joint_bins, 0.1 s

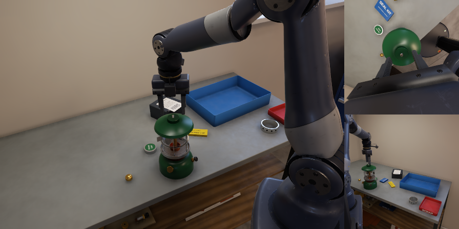R joints 24 27 85 0 68 -128, 459 -181 263, 0 -1 -100, -97 -25 0, 58. Torso joints 543. Base. Camera 232 449 710, 28 -77 -57, -95 -31 -6

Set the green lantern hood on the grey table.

128 130 130 128 124 128 134 128 128 128 128
